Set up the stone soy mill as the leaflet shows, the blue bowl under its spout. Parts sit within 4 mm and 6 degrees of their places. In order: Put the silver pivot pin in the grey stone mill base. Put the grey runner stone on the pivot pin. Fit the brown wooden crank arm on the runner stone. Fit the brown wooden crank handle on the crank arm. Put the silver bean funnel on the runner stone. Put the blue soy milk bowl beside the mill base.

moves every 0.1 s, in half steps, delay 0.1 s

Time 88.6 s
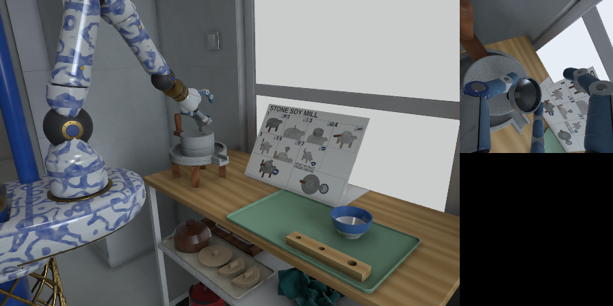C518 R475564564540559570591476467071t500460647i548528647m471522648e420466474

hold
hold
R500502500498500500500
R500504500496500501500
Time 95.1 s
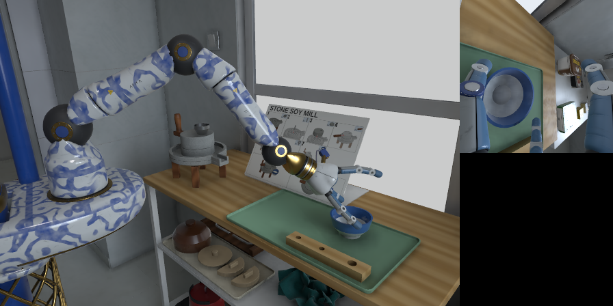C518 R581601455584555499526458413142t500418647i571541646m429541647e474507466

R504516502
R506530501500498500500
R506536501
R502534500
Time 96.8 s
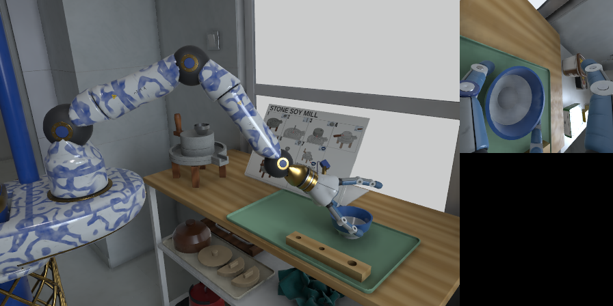C518 R582610456584555500527458413134t500424646i571541646m441534648e477514466

Rt500505500m506497499
Rt500505500m506497499
Rt500505500m506496499
Rt500506500m507496499
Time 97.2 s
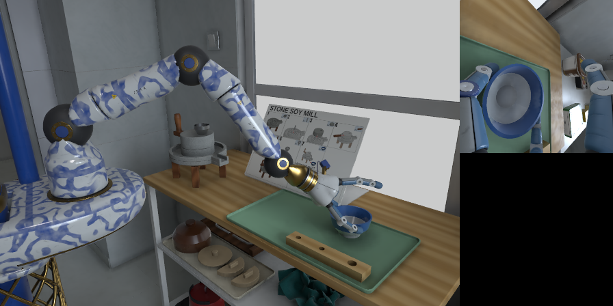C518 R582610456584555500527458413127t500430647i571541646m446531647e477514466

Rm508494499
Rt500506499m510493499
Rt500507500m511490500
Rt500510500m512488500
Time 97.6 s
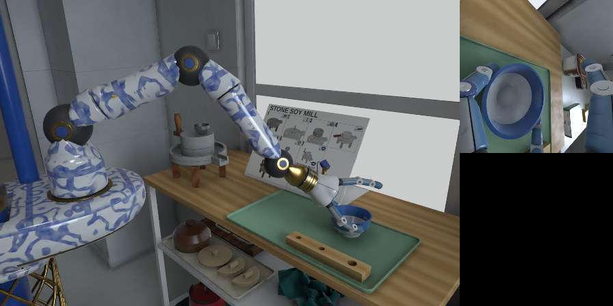C518 R582610456584555500527458413125t500430645i571541646m449531646e477514466

Rt500515501m512486500
Rt500518502m510485501
R500496500
R498488500
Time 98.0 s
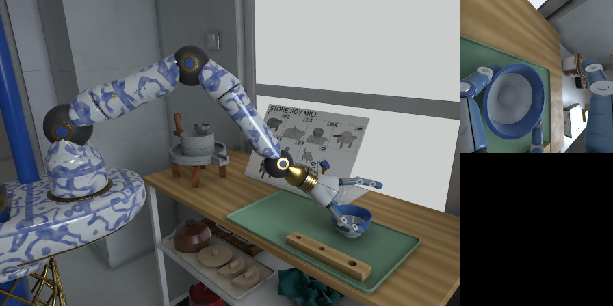C518 R582610456584554500527458413124t500434646i571541646m447533646e477514466

R498472500500498500500
R487458510500492500500
R466452530500482502500
R445456551500476502500e467438488
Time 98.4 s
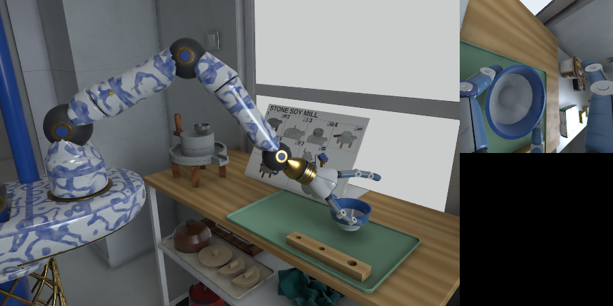C518 R577601460583555507534458416124t500435646i571541646m447533647e474506464

R433468566502472502500e466444496
R426484575502470502500
R424492575500468502500
R422498577500468502500
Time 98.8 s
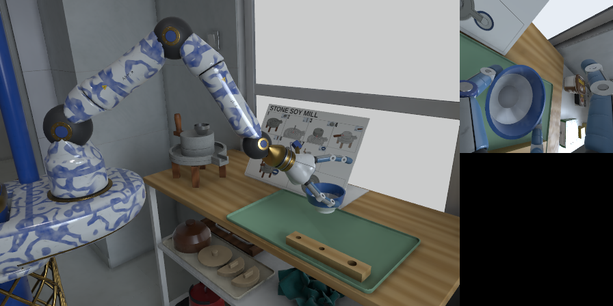C518 R563597474581555522549458424124t500435646i571541646m447533647e467495464

R424502577502470502500
R423504579502468502500
R424506577502468500500
R424508577502468502500e488488515
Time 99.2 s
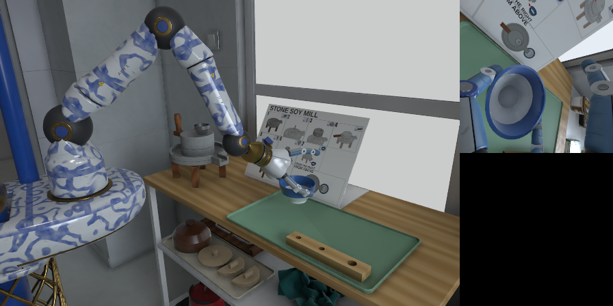C518 R547598490574555539565459436124t500435646i571541646m446533647e463491465

R424510577500468502500
R424512577500468502500
R424512575502470502500
R426512575502470502500
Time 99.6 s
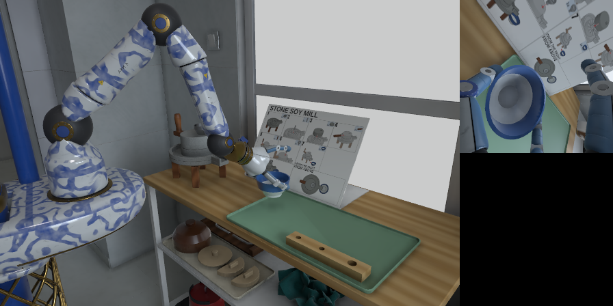C518 R530600506563556554578459452124t500435646i571541646m446533647e461489469

R426514577500468500500
R426516577500468500500
R426516577502470502500
R433518570502472502500e502510529
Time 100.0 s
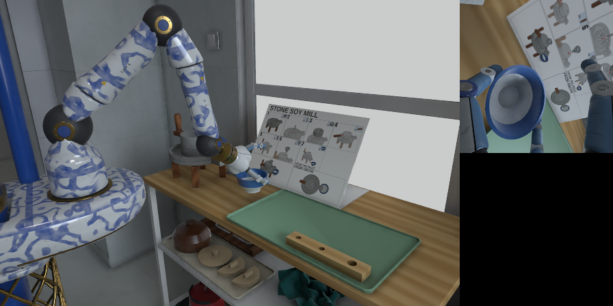C518 R514604523549556567586459470124t500435646i571541646m446533647e461490473

R440518563500474502500
R449516554500478502500
R458514543500486500500
R469512534500494500500
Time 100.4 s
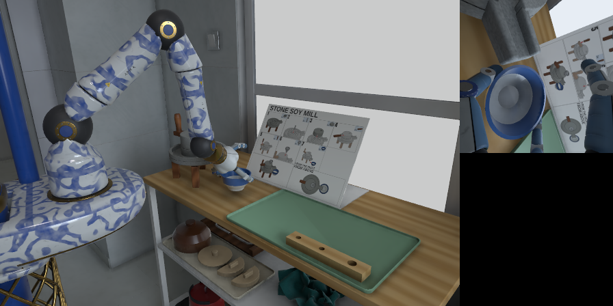C518 R502607535539556573590460483124t500435646i571541646m446533647e462493479

R477508525
R484504516
hold
hold
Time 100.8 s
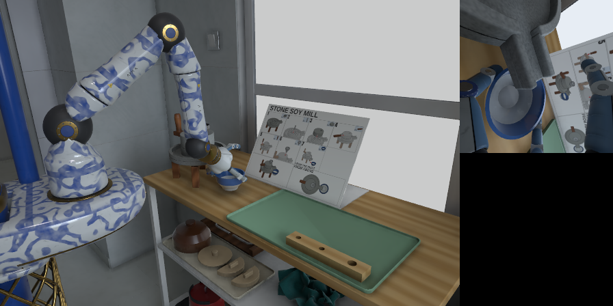C518 R499609539538556573590460484124t500435646i571541646m446533647e461494482

hold
R495504505
R491510509498500498500
R489512509497500496500
R491508505
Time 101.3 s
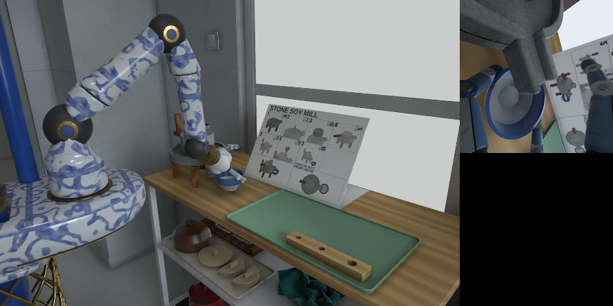C518 R497610540539556573590458484124t500435646i571541646m446533647e462495484

R496504503
hold
hold
R500498500500498500500t500500501m503497500
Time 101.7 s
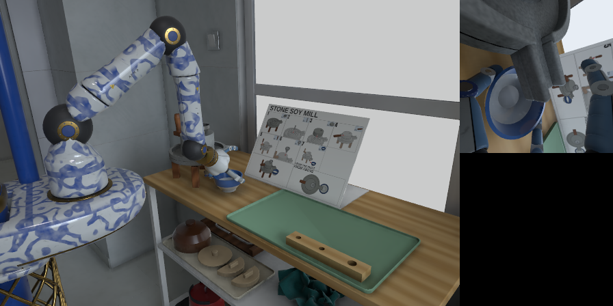C518 R497611540539557573589458484124t500435646i571541646m447533647e462495485

Rt500500501m501499500
Rt500501500m499500500
Rt500501500m499500500
R500498500500502500500t500499500m499500500
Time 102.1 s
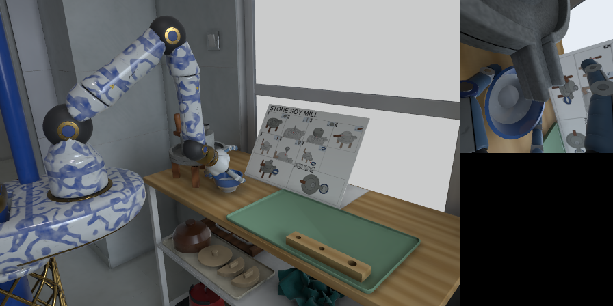C518 R497611541539556573590458485126t500433647i571541646m445534646e462495485

Rt500498500m498501500
Rt500492500m494503500
Rt500487500m484508500
Rt500489500m486506500
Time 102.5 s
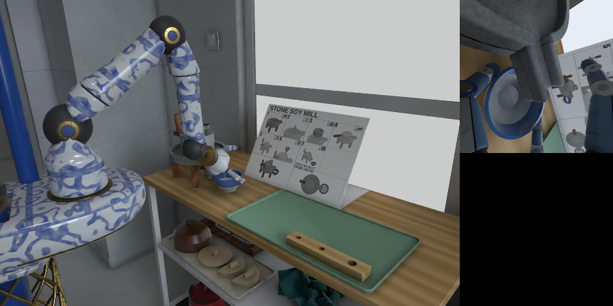C518 R497611541539556573589458484137t500425647i571541646m438538647e461495485

R498498498t500494500
R492490485t500498500
R483480472
R479470463
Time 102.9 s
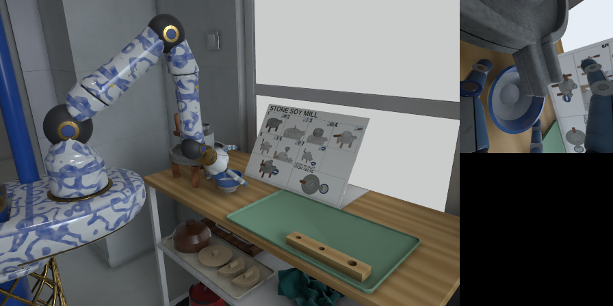C518 R495609537539557573589458485142t500418647i571541646m429541646e460493483

R479458461498498498500
R488436470495492491500
R496414481492488485500
R503398490490484481500
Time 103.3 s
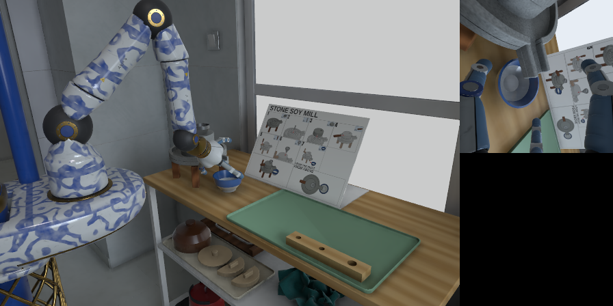C518 R492596531539556572587452490142t500418647i571541646m429541646e450481476

R505394495489484478500
R507400495488484480500
R504408497490484483500
R504428497494488487500
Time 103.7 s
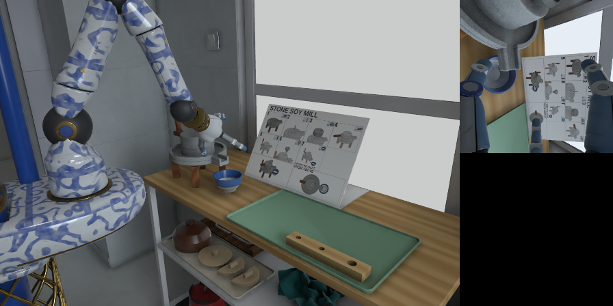C518 R493574530539557573580440504142t500418647i571541646m429541646e431468468

R504450497495492489500
R504476499
R502492500
hold
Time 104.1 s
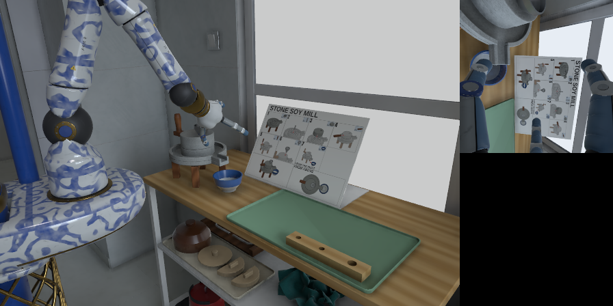C518 R493568529539556573576436508142t500418647i571541646m429541646e425466466

hold
hold
hold
hold
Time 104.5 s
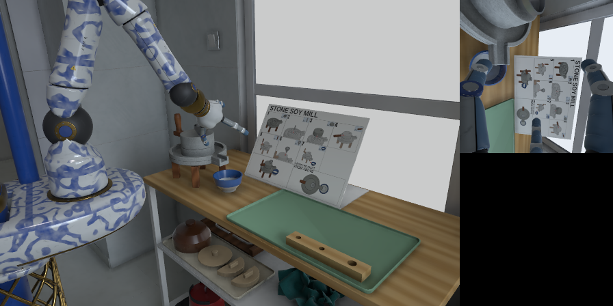C518 R493568529539556573576436508142t500418647i571541646m429541646e425466466

hold
hold
hold
hold
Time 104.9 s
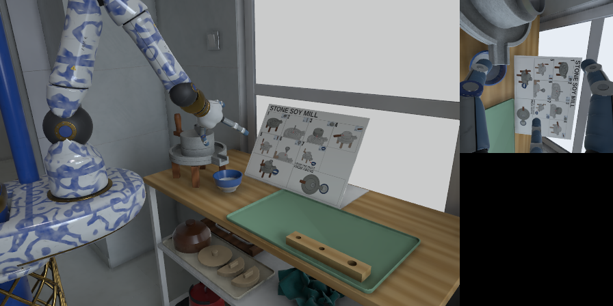C518 R493568529539556573576436508142t500418647i571541646m429541646e425466466

done
